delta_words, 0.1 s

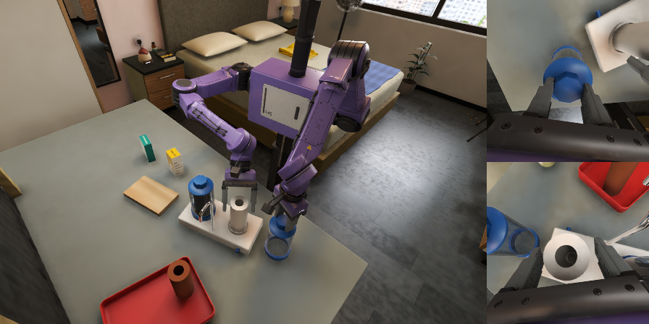R 12 673 488, -1 81 -58, -100 -1 0, 81. L 150 647 426, 0 100 0, -47 0 88, 44. Base. Camera 834, 3 69 72, 100 -4 0

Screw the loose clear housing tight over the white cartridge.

R left 1 up 35 away 29 tipnear 2 L left 6 up 49 away 4 cw 8 close 10 B500500500
